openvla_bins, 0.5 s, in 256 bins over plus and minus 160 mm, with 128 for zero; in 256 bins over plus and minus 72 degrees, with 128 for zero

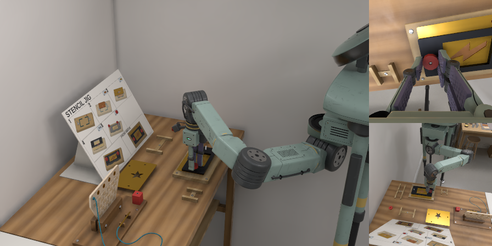R 35 143 1840, -1 88 47, 47 -41 78, 28. Base. Camera 1048, 1 -88 -47

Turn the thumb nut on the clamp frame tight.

128 128 128 127 219 177 43 128 128 128
